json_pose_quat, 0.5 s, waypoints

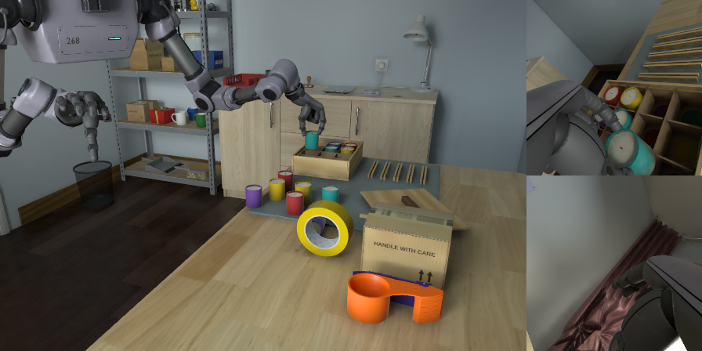R 475 -245 295, 80 -29 -53, 53 -7 84, 96, tips 15 -12 123, 26 105 124, 5 106 125, -16 106 122, -40 102 103. L 452 522 143, 0 0 -100, -33 -95 0, 25, tips 14 -18 124, 23 -72 125, 5 -45 63, -12 -42 56, -28 -40 52. Base. Camera 1226 -632 496, -61 71 -35, 76 65 -2
{"right": {"position": [0.475, -0.245, 0.295], "rotation": [0.411, 0.687, 0.542, 0.256], "gripper": 0.096, "thumb": [0.015, -0.012, 0.123], "index": [0.026, 0.105, 0.124], "middle": [0.005, 0.106, 0.125], "ring": [-0.016, 0.106, 0.122], "little": [-0.040, 0.102, 0.103]}, "left": {"position": [0.452, 0.522, 0.143], "rotation": [0.001, -0.986, 0.166, 0.001], "gripper": 0.025, "thumb": [0.014, -0.018, 0.124], "index": [0.023, -0.072, 0.125], "middle": [0.005, -0.045, 0.063], "ring": [-0.012, -0.042, 0.056], "little": [-0.028, -0.040, 0.052]}, "base": [0.000, 0.000, 0.000]}

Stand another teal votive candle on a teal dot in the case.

{"right": {"position": [0.475, -0.245, 0.296], "rotation": [0.412, 0.687, 0.541, 0.256]}, "left": {"position": [0.433, 0.544, 0.138], "rotation": [0.001, -0.986, 0.165, 0.001], "gripper": 0.010, "thumb": [0.017, -0.037, 0.120], "index": [0.021, -0.053, 0.120], "ring": [-0.012, -0.043, 0.056], "little": [-0.027, -0.040, 0.051]}}
